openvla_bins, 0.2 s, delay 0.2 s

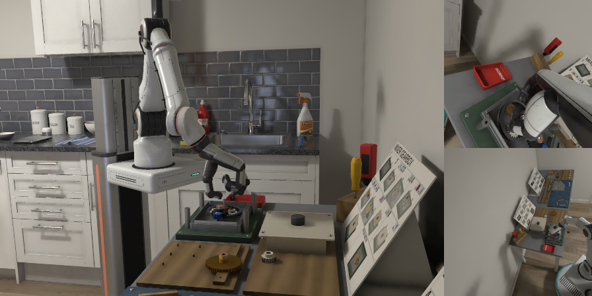R 15 162 1429, 3 99 17, 97 -6 21, 12, tips 24 43 154, 25 91 157, 9 62 105, -14 57 94, -31 56 84. Base. Camera 471, -2 -98 -17

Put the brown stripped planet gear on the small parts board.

127 139 130 128 128 128 22 128 128 128 128 128 128 128 128 128 128 128 128 128 128 128 128 128 128
